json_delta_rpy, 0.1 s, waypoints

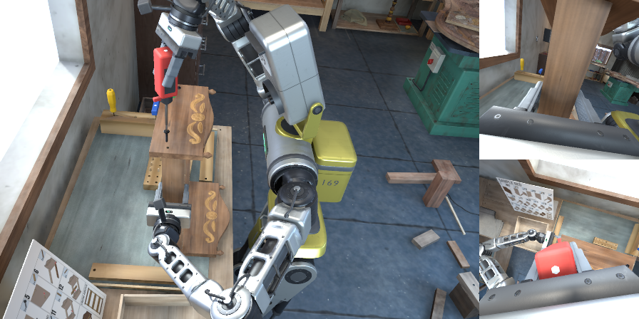R 376 58 657, 31 18 -93, 48 -87 -1, 42. L 352 57 297, -2 -100 0, -100 2 0, 60. Base. Camera 282 883 1166, -9 -74 -67, -99 2 11

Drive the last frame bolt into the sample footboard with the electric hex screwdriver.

{"right": {"position": {"x": 0.0, "y": 0.0, "z": -4.0}, "rotation": {"roll": 0.2, "pitch": -0.1, "yaw": -0.1}, "grip": 0.29}, "left": {"position": {"x": -1.1, "y": 0.8, "z": 0.0}, "rotation": {"roll": 0.3, "pitch": -0.2, "yaw": 0.2}, "grip": 0.45}, "base": {"forward": 0.9, "left": 0.0, "turn_left": 0.0}}
